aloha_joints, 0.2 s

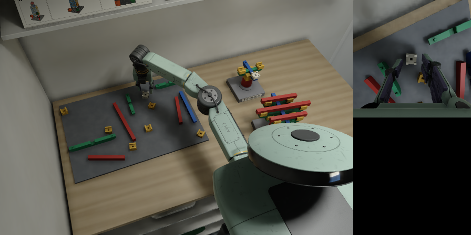R joints 4 100 -97 42 -85 90 60, 912 194 73, 11 -5 -99, -38 -93 1, 46. Torso joints 612. Base. Camera -95 398 1250, 54 -20 -81, -33 -94 1
[0.064, 1.748, -1.684, 0.734, -1.475, 1.576, 1.049, 0.39, 0.612, 0.000, 0.000, 0.000]

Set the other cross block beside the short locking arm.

[0.069, 1.743, -1.686, 0.746, -1.478, 1.566, 1.055, 0.39, 0.612, 0.000, 0.000, 0.000]
